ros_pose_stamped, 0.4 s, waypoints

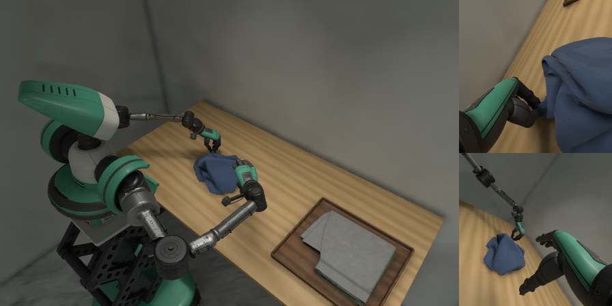R 396 -383 1004, 33 47 -82, 47 67 57, 96, tips 15 -12 123, 21 106 124, 4 106 125, -13 107 122, -28 104 102. L 591 -51 837, 0 0 -100, -73 69 0, 0, tips 16 -34 123, 21 -48 125, 5 -47 126, -12 -47 122, -28 -48 109. Base. Camera -257 -960 1930, 54 51 -67, 65 -76 -5
right_pose: {position: {x: 0.3964, y: -0.3830, z: 1.0039}, orientation: {x: 0.288, y: 0.909, z: 0.286, w: 0.093}}
right_gripper: {position: 0.0960}
right_thumb: {thumb_x: 0.0149, thumb_y: -0.0121, thumb_z: 0.1231}
right_index: {index_x: 0.0211, index_y: 0.1057, index_z: 0.1242}
right_middle: {middle_x: 0.0040, middle_y: 0.1063, middle_z: 0.1253}
right_ring: {ring_x: -0.0125, ring_y: 0.1067, ring_z: 0.1216}
right_little: {little_x: -0.0282, little_y: 0.1044, little_z: 0.1022}
left_pose: {position: {x: 0.5912, y: -0.0514, z: 0.8369}, orientation: {x: 0.397, y: -0.918, z: 0.001, w: 0.002}}
left_gripper: {position: 0.0000}
left_thumb: {thumb_x: 0.0157, thumb_y: -0.0340, thumb_z: 0.1233}
left_index: {index_x: 0.0213, index_y: -0.0477, index_z: 0.1248}
left_middle: {middle_x: 0.0054, middle_y: -0.0472, middle_z: 0.1258}
left_ring: {ring_x: -0.0124, ring_y: -0.0466, ring_z: 0.1219}
left_little: {little_x: -0.0276, little_y: -0.0484, little_z: 0.1091}
base: {forward: 0.0000, left: 0.0000, turn_left: 0.000}

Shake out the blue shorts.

right_pose: {position: {x: 0.3963, y: -0.3828, z: 1.0033}, orientation: {x: 0.289, y: 0.909, z: 0.286, w: 0.092}}
left_pose: {position: {x: 0.6002, y: -0.0360, z: 0.8653}, orientation: {x: 0.413, y: -0.911, z: 0.000, w: 0.001}}
left_gripper: {position: 0.0006}
left_thumb: {thumb_x: 0.0196, thumb_y: -0.0671, thumb_z: 0.1081}
left_index: {index_x: 0.0180, index_y: -0.0277, index_z: 0.1144}
left_middle: {middle_x: 0.0051, middle_y: -0.0367, middle_z: 0.1199}
left_ring: {ring_x: -0.0124, ring_y: -0.0473, ring_z: 0.1219}
left_little: {little_x: -0.0275, little_y: -0.0492, little_z: 0.1091}
base: {forward: -0.0005, left: 0.0007, turn_left: 0.000}
